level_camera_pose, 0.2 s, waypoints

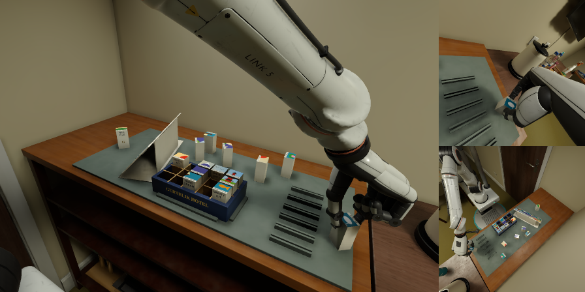R 290 353 373, 0 100 0, 99 0 17, 13, tips 21 42 176, 22 91 178, 9 62 105, -14 57 93, -30 56 84. Base. Camera 436, 2 46 89, 100 -5 0
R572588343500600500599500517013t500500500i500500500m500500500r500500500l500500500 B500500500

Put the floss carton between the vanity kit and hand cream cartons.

R572588343500600500599500517000t501509498i501493498m500499495r500500496l501501496
